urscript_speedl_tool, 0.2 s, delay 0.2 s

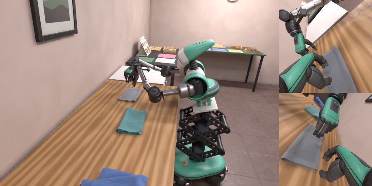R -77 660 1857, -15 99 -5, -40 -11 -91, 36, tips 15 21 124, 24 72 126, 7 72 125, -10 40 66, -22 39 59. L -24 642 1713, -17 98 -11, 5 -11 -99, 36, tips 15 -21 124, 24 -72 125, 6 -73 125, -10 -40 66, -22 -39 60. Base. Camera 1540, 1 39 92, 100 -3 0

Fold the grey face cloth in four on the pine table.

speedl(in_tool([0.009, 0.003, 0.015, -0.06, 0.00, -0.22]), a=5) # right
rq_move(159) # right
set_thumb([0.000, 0.000, 0.000]) # right
set_index([0.000, 0.000, 0.000]) # right
set_middle([0.000, 0.000, 0.000]) # right
set_ring([0.000, 0.000, 0.000]) # right
set_little([0.000, 0.000, 0.000]) # right
speedl(in_tool([0.058, -0.103, -0.002, 0.00, -0.08, 0.28]), a=5) # left
rq_move(159) # left
set_thumb([0.000, 0.000, 0.000]) # left
set_index([0.000, 0.000, 0.000]) # left
set_middle([0.000, 0.000, 0.000]) # left
set_ring([0.000, 0.000, 0.000]) # left
set_little([0.000, 0.000, 0.000]) # left
set_base([0.000, 0.000, 0.00])
